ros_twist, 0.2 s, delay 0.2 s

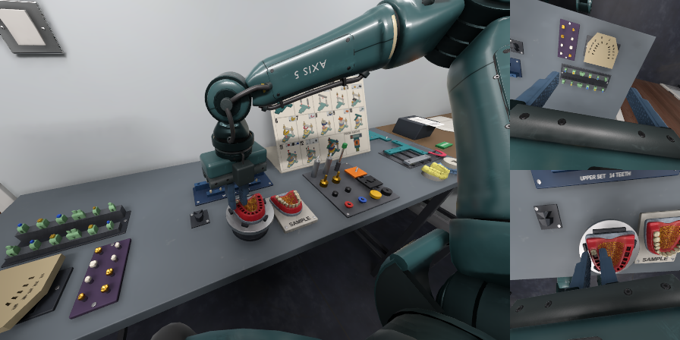R 365 -102 82, 0 1 -100, 13 -99 -1, 15. L 380 268 257, 0 0 -100, 0 100 0, 110. Base. Head -23 35. Camera 110 -34 346, 75 -32 -57, -39 -92 0

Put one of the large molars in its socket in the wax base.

right_twist: {linear: {x: 0.062, y: 0.014, z: 0.079}, angular: {x: -0.02, y: -0.04, z: 0.59}}
right_gripper: {position: 0.019}
left_twist: {linear: {x: 0.000, y: 0.000, z: 0.000}, angular: {x: 0.00, y: 0.00, z: 0.00}}
left_gripper: {position: 0.110}
cmd_vel: {linear: {x: 0.000, y: 0.000}, angular: {z: 0.00}}
head: {pan: 0.00, tilt: 0.00}
